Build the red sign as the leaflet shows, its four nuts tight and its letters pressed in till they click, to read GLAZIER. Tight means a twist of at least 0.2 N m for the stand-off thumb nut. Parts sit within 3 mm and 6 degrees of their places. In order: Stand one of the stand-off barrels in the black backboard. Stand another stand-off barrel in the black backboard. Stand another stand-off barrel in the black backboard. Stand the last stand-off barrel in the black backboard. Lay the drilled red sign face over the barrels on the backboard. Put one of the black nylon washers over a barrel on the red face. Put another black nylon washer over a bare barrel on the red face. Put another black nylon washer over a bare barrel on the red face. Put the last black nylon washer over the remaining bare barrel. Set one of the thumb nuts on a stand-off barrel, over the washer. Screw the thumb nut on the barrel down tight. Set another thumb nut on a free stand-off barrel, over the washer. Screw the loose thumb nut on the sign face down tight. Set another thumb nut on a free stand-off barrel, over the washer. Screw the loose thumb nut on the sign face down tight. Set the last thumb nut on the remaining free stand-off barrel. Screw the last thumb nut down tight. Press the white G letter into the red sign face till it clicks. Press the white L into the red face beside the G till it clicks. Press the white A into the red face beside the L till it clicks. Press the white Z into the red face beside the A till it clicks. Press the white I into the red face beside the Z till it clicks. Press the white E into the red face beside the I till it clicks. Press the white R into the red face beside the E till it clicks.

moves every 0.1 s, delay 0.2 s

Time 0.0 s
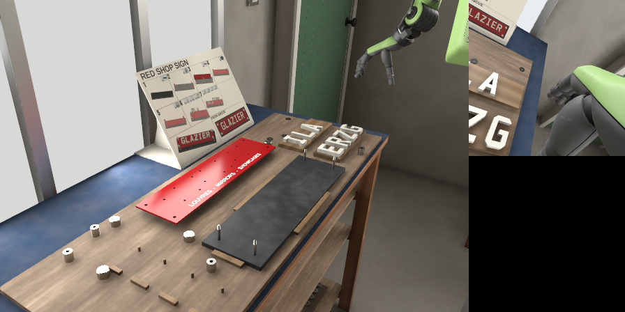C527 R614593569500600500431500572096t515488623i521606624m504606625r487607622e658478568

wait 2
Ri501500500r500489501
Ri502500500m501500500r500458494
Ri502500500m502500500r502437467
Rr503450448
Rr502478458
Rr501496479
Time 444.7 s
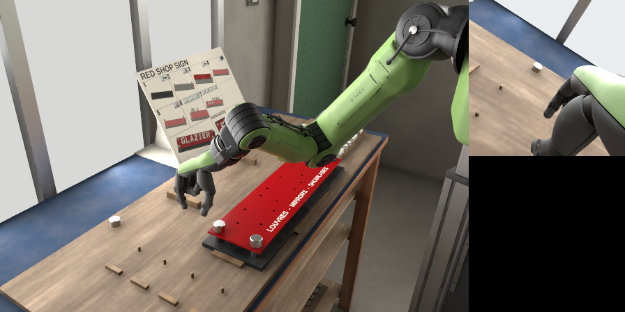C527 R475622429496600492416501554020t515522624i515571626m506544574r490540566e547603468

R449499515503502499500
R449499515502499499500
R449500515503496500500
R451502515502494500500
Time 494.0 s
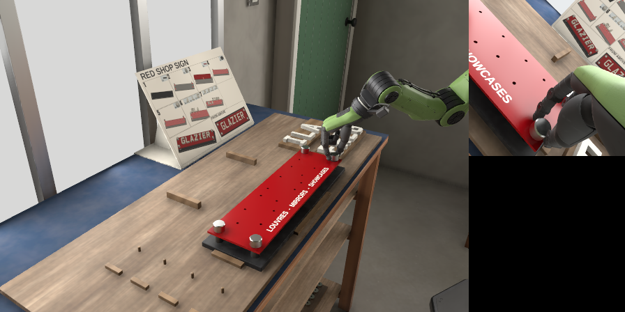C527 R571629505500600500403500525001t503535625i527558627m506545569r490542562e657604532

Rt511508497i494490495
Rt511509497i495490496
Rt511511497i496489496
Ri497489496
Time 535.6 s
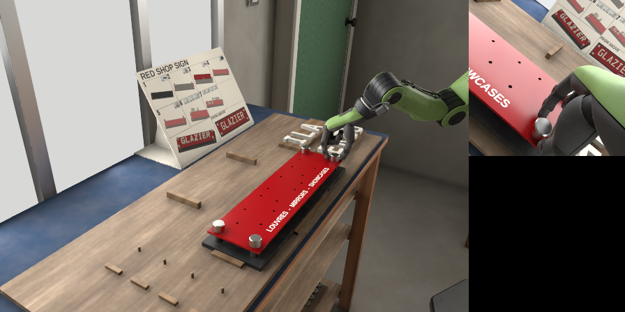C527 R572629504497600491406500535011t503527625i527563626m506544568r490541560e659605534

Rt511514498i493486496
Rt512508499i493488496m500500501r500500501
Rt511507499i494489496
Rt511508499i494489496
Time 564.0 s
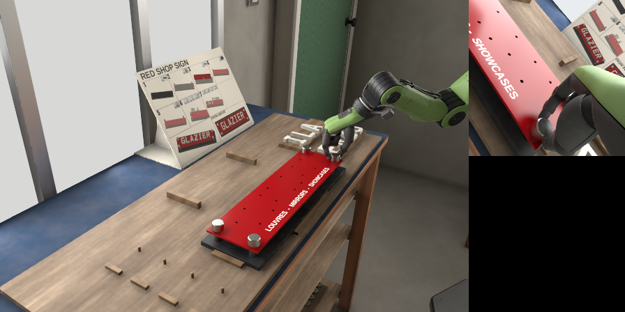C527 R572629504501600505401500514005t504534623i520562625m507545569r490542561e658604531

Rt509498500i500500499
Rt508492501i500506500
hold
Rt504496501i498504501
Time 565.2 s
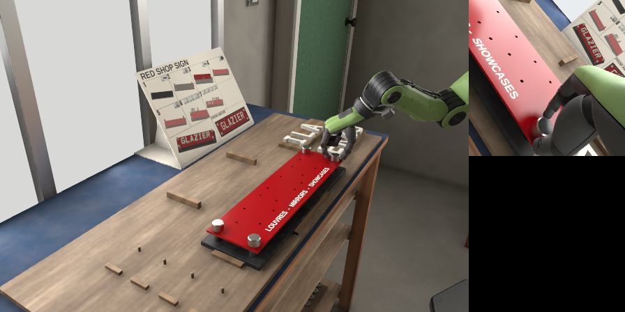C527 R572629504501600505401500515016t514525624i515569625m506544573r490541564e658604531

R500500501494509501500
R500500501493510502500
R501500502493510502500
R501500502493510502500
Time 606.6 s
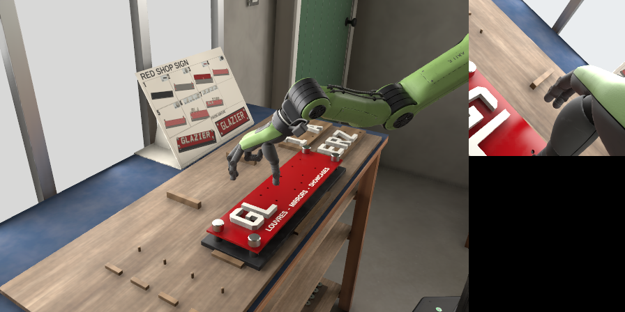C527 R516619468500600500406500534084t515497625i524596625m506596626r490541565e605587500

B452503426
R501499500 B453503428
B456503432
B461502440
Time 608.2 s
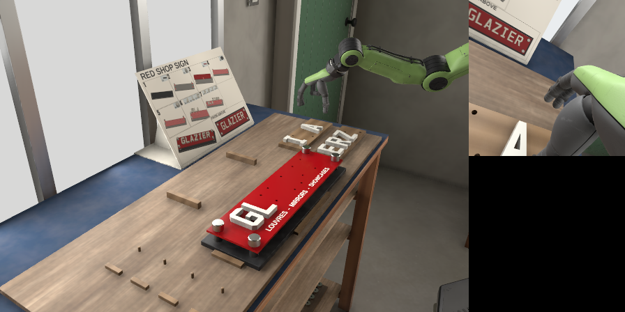C527 R568618575500600500430500572084t515497625i524596625m506596626r490541565e658587562

R500500500
hold
R500505499500499500500
R499523498500497500500
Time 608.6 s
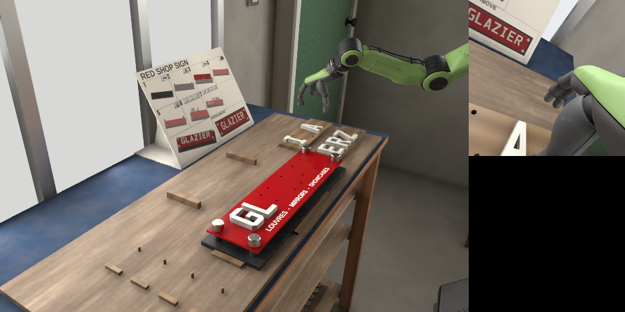C527 R568619575500600500430500572084t515497625i524596625m506596626r490541565e658587562

R499539497500496500500
R499539498500496500500
R500529499500496501500
R500515500
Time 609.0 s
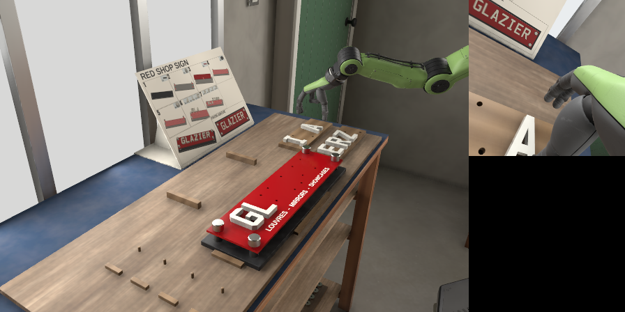C527 R568630575500600500427501569084t515497625i524596625m506596626r490541565e660590561

R501504500
hold
hold
Rt500505500i500493500m500495500
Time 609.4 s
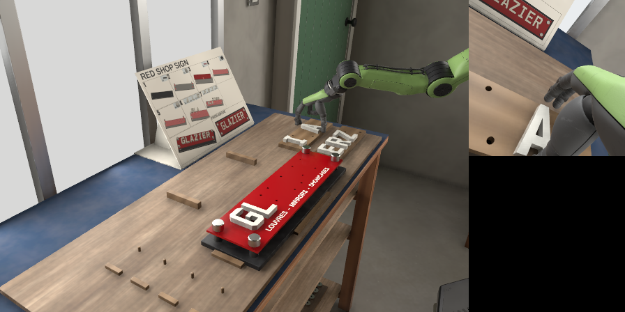C527 R568636574500600500425500567084t515497625i524596625m506596626r490541565e661591560

Rt500511500i500487500m500488500
Rt500511500i500487500
Rt500510500i500487501m500488500
Rt500510500i500495501m500495500
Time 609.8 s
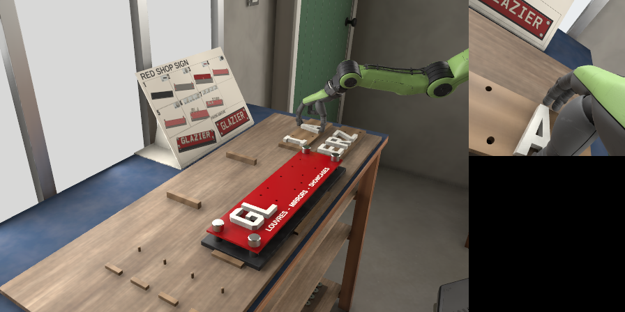C527 R568636575499600500425500567064t515506625i524585625m506586626r490541565e661591560

Rt500508500i500501500m500495500
Rt500503500i500501500m500496500
Rt500505499i500495499m500496499
Rt501516497i499486498m500491497r500500498
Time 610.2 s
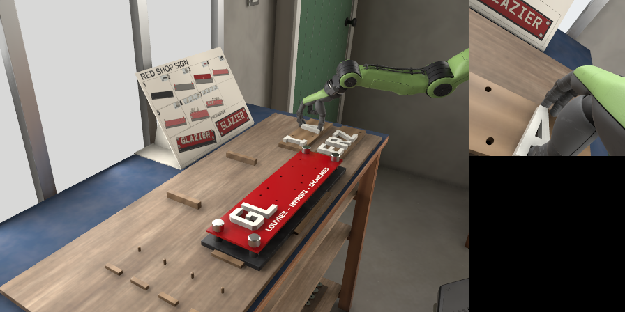C527 R568636575499600500425500567052t515514625i524583626m506579626r490541565e661591561

Rt502528494i498481497m500487496r500500497
Rt502525495i498484498m500491498
Rt503523496i499482498m500494499r500500497
Rt503515497i499484498m500500501r500500497
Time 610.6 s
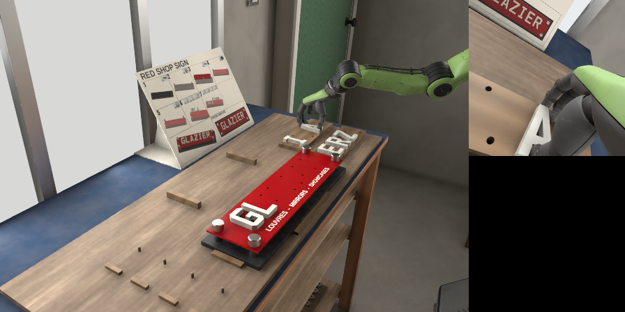C527 R568636575499600500425500567041t514518624i524583625m506566622r490541563e661591560

Rt503510499i499486499m500503502
Rt503505499i498488499m500505502r500501497
R500498500t503502500i498490500m500506502
R500492500t502502500i498492500m500505501r500501498
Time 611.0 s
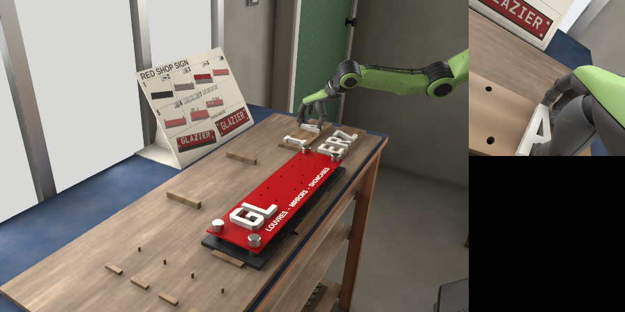C527 R568636575499600500425500567043t514518624i525583626m506567624r490541560e661591560

R500483500501501499500t502503500r500501500
R501471500501502499500t501505500r500500501
R503464502500505499500t501508499i500493499m500499500
R511469510500510500500t500510499i500492499m500498499
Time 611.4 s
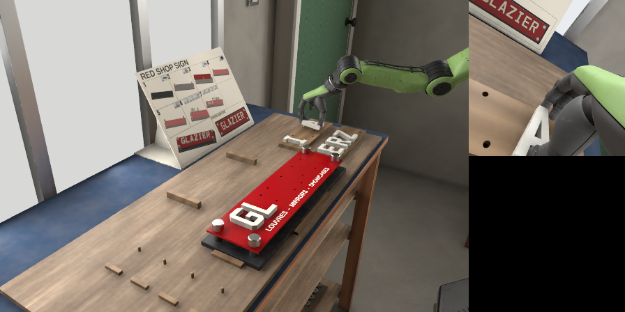C527 R568628575500600501426500568048t516513625i523580626m506573625r490542558e660590561

R518479516500514500500t500511499r500501498
R522491518499516500500
R521498519500516500500t501509499r500501498
R520500518500515500500t502508499
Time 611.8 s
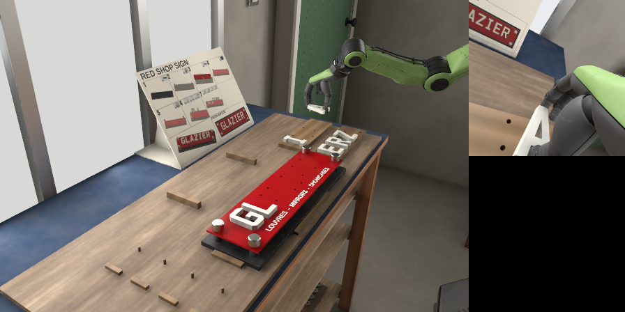C527 R573619579500600500438500579046t515514624i524580626m506571624r490542558e661588565

R519500517500516500500
R519500516500516500500m500501500
R516500513500514499500
R509499507
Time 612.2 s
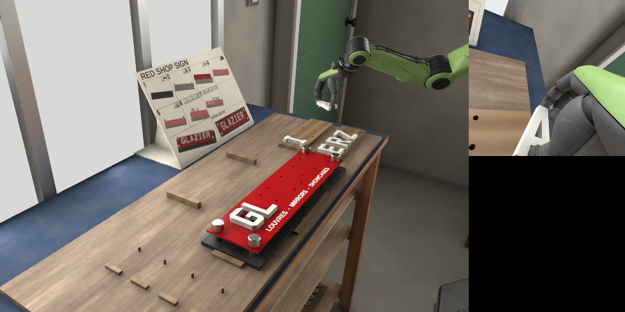C527 R582619587499600500459500591047t515514624i524580626m506571624r490543557e665589571

R503499502500502500500
Rt501509499m500499500
R500500500
Ri499491499r500500499 B501500502
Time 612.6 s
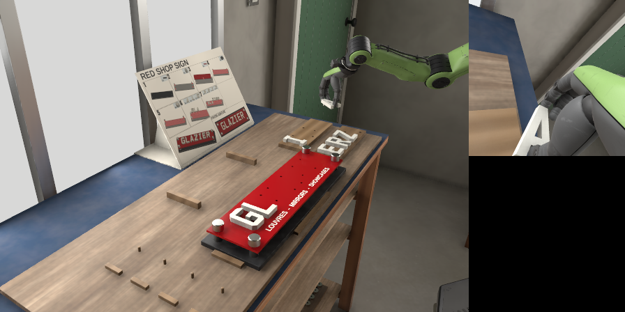C527 R585619590499600500468500595047t515514624i524580626m506572624r490543557e666588573

B505500509
B512500520
B519500531
R498501497 B526501539
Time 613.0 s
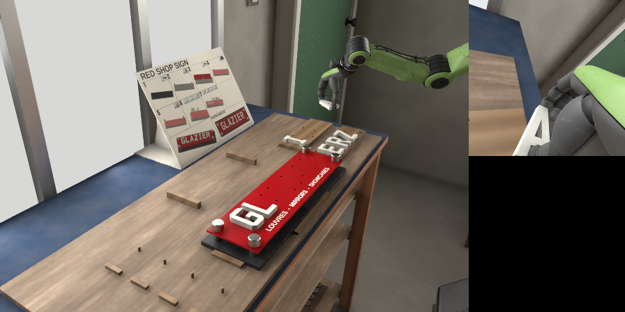C527 R582618585499600500466500594046t515514624i524580626m506571624r490543556e664588571

B531501547
Rt502508499i499492499m500501500r500500501 B536501554
B539501560
B540501566
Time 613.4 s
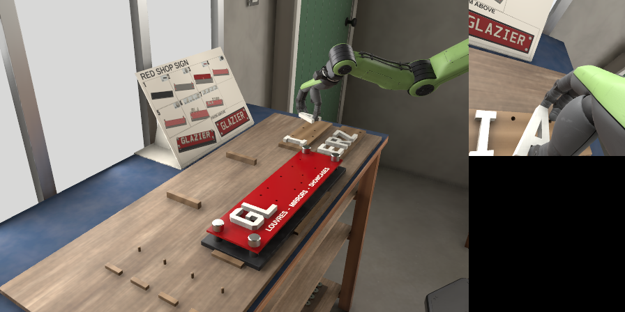C527 R558619552500600500451500587046t515514624i524580626m506571624r490543556e644588554

R499500498t501509499m500499500 B540502568
Rt501510499i499491499 B540502569
Rr500500499 B538501563
B534501557
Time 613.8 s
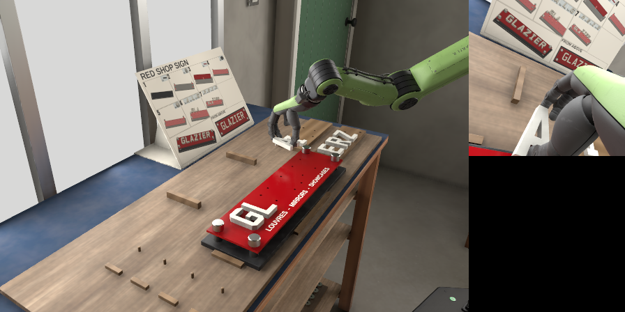C527 R532619495500600499431500573047t516514624i524580626m506571624r490543557e612588514

Ri499492499 B528500550
B522500540
R502498502 B516500528
B509499517
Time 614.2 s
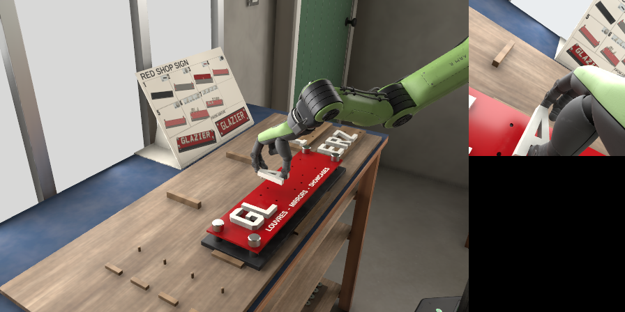C527 R523619460500600500422500562046t516514624i524580626m506571624r490543556e601588492

R500499502
hold
hold
hold
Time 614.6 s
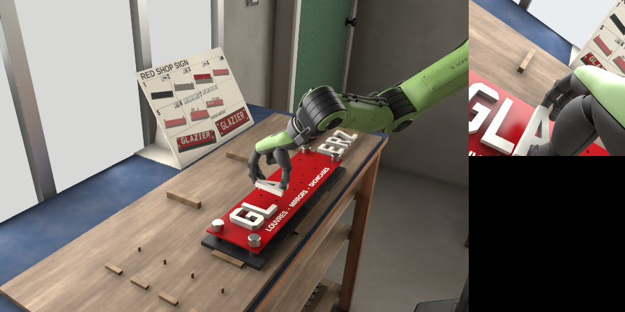C527 R521619450500600500420500559046t516514624i524580626m506571624r490543556e597588483

Rt501509499m500501500
hold
hold
hold
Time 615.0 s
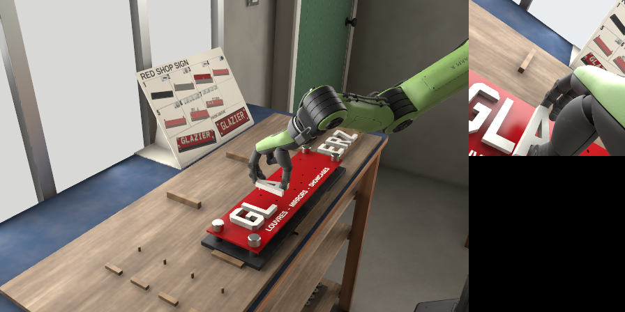C527 R522619450500600500419500559047t516514624i524580626m506572624r490543556e597588483

R502504507500504500500 B500500500
R502509513501508500500
R502514514501508499500t501510499i499491499m500499500
R502516511501506499500
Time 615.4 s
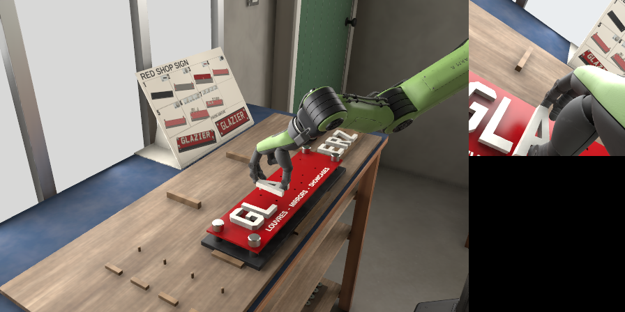C527 R522621453500600500423500564047t516514624i524580626m506572624r490543556e597588484

R502511506
R501504502
hold
hold
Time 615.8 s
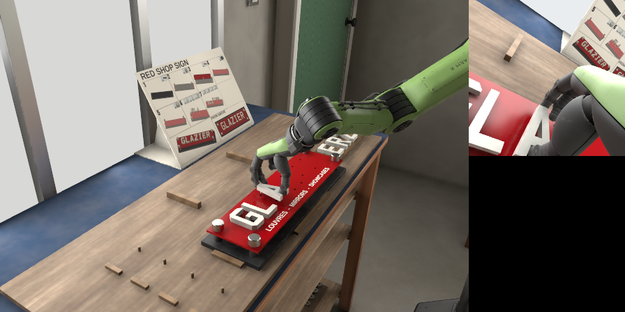C527 R523625456501600501426500568046t515515624i524580626m506571624r490543556e598589485

Rt502509499i499492499
R500502500m500501500
R500504500499501501500
R500505500
R500505500
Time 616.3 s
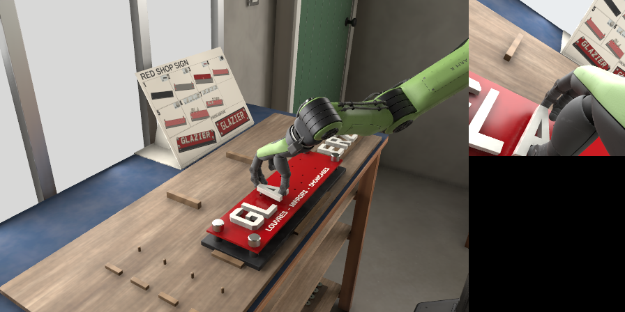C527 R523626456500600500427500568047t516515624i524581625m506572624r490543556e599590485

R501506500t501510499i499490499m500499500
R501506500
R500506500499500501500t501511499
R500505500i499491499
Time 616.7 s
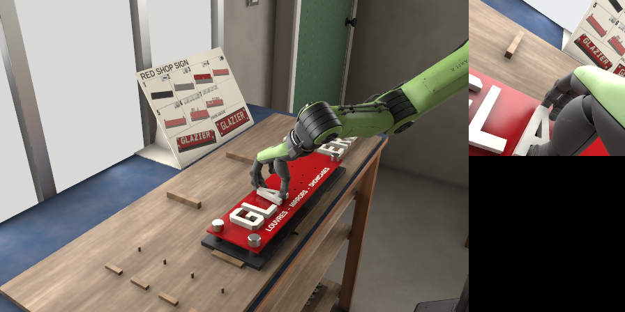C527 R523629456500600500427500568046t516514624i524580625m506571624r490543556e599590486

hold
Rt501509499
hold
Ri499492499
hold
R500500501
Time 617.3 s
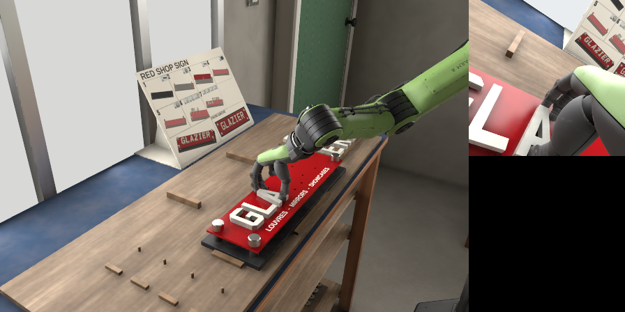C527 R523629456499600499427500568046t515515624i524580625m506571624r490543556e600591486

R500498501501500499500
hold
hold
Rt501507500i499493500
Rt500502500i500498500
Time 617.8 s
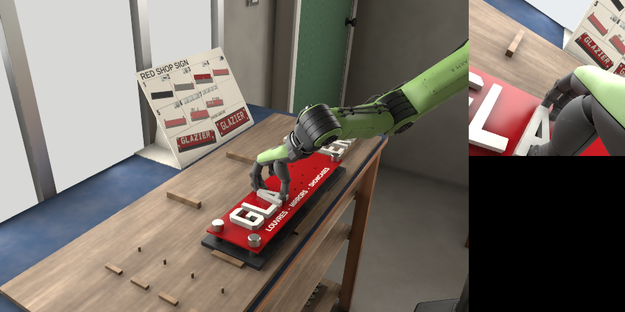C527 R523629456500600500427500568046t516514624i524580625m506571624r490543556e599591486

R500499500t500499500i500501500m500501500
Rt500498500i500503500m500502500
Rt500497500i500504500m500504500
Rt500496500i500504500m500505500
Rt499489500i500511500m500517501r500498504
Rt499488500i500512500m500519501r500499505
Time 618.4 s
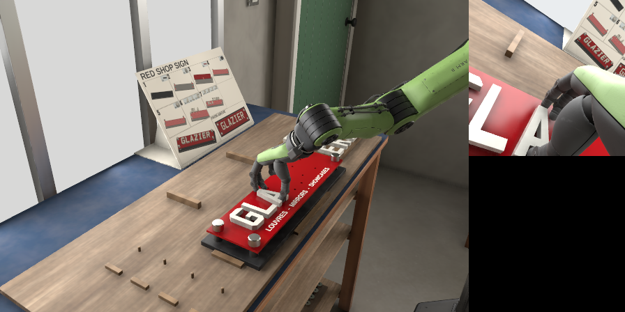C527 R523629456500600500427500568052t516512624i524583625m506573624r490543556e599591486

Ri500507500m500515501r500500506
Rm500507500r500499506
R500498500t500499500
R500492500500501500500r500499503
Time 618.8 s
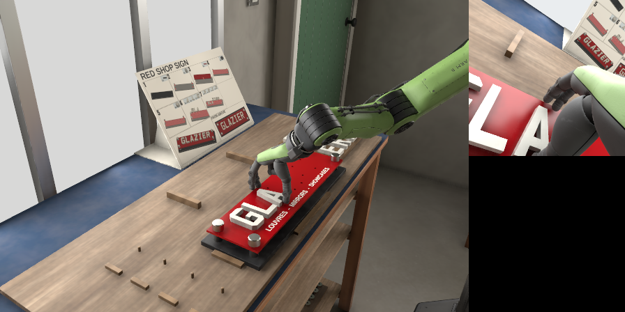C527 R523629456500600500427500568079t515500625i524595626m506592625r490542561e599590486

R501484498500502500500
R506478492500499500500r500500501
R511475485500495500500
R515483479500490500500
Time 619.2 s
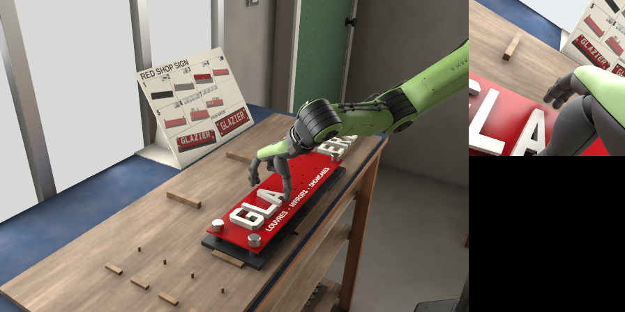C527 R523624455500600500428500569081t515499625i524595626m506594625r490541565e598589485

R518495476500486500500
R518501475500484500500
R517501475500483499500
R517500474500484499500
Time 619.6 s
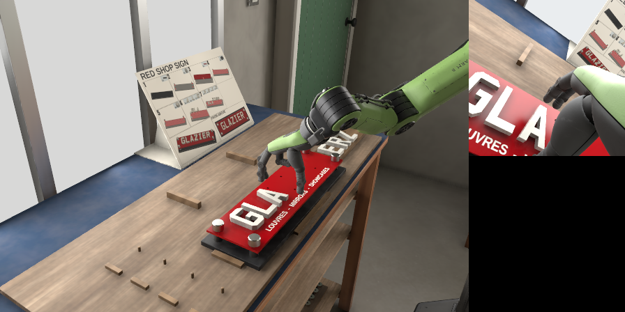C527 R530619446499600500417500556081t515499625i524595626m506594625r490541566e601592484

R517500475500484500500
R518500475500484500500
R518500475500484500500
R517500474500484500500
